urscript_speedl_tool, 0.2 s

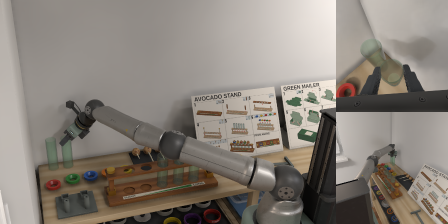R -390 854 1414, -60 76 24, 36 -1 93, 42. Base. Camera 985, 1 45 89, 100 -3 0

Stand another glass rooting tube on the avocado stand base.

speedl(in_tool([0.007, -0.004, -0.100, 0.00, 0.00, 0.00]), a=5)
rq_move(177)
set_base([0.000, 0.000, 0.00])
